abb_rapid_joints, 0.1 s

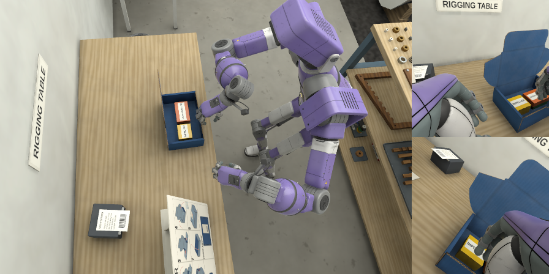R joints 94 7 -64 111 34 -114 74, 468 73 1013, 0 0 -100, 100 4 0, 31, tips 15 24 125, 21 70 125, 4 70 126, -13 70 122. L joints 45 55 15 112 90 -89 25, 450 286 1067, -10 -57 -82, -98 18 0, 21, tips 15 -29 124, 21 -65 126, 4 -65 125, -13 -65 121. Torso joints 424. Base. Camera 645 591 2108, -12 -38 -92, -98 17 6
T_ROB_R: MoveAbsJ [94.0,7.2,-64.0,111.4,34.4,-113.7,74.1], vmax, fine, tool0;
T_ROB_R: g_MoveTo 31.4;
T_ROB_R: Set_thumb [15.5,23.6,124.6];
T_ROB_R: Set_index [21.3,69.6,125.0];
T_ROB_R: Set_middle [4.0,70.3,125.6];
T_ROB_R: Set_ring [-12.8,70.4,121.5];
T_ROB_L: MoveAbsJ [45.5,54.7,15.0,112.1,89.8,-89.3,25.1], vmax, fine, tool0;
T_ROB_L: g_MoveTo 21.0;
T_ROB_L: Set_thumb [15.1,-29.1,124.1];
T_ROB_L: Set_index [20.9,-64.8,125.7];
T_ROB_L: Set_middle [4.4,-65.3,125.1];
T_ROB_L: Set_ring [-12.7,-65.3,121.4];
Set_torso [423.8];
Set_base [0.0,0.0,0.0];

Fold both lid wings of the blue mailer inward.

T_ROB_R: MoveAbsJ [94.1,10.8,-63.2,113.7,36.5,-111.4,74.9], vmax, fine, tool0;
T_ROB_R: g_MoveTo 30.6;
T_ROB_R: Set_thumb [15.5,25.1,124.6];
T_ROB_R: Set_index [21.3,69.7,124.9];
T_ROB_R: Set_middle [4.0,68.8,125.6];
T_ROB_R: Set_ring [-12.8,68.9,121.5];
T_ROB_L: MoveAbsJ [46.8,54.1,13.4,112.2,88.9,-88.5,26.7], vmax, fine, tool0;
T_ROB_L: g_MoveTo 21.3;
T_ROB_L: Set_thumb [15.0,-28.5,124.2];
T_ROB_L: Set_middle [4.4,-65.2,125.1];
T_ROB_L: Set_ring [-12.6,-65.6,121.4];
Set_base [0.1,-0.1,0.0];
